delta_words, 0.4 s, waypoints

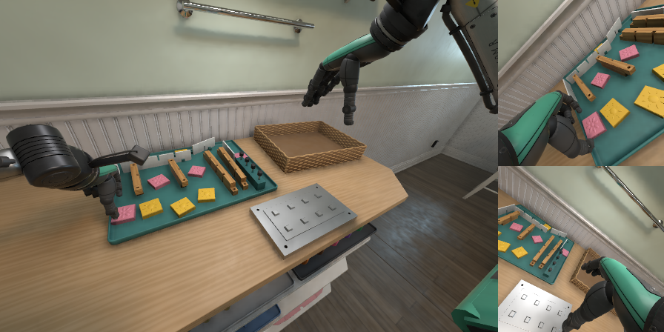R 170 104 385, 0 100 0, -43 0 90, 96, tips 15 -12 123, 21 106 124, 4 106 125, -13 107 122, -28 104 102. L -285 338 310, -2 100 1, 40 2 -92, 36, tips 15 -11 124, 15 -82 125, 6 -43 74, -10 -40 66, -22 -39 60. Base. Head -26 24. Camera 397, 5 56 83, 100 -8 0

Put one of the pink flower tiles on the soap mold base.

R right 0 L right 1 down 39 away 5 tipaway 0 close 1t500500500i500500500m500500500r500500499l500500499
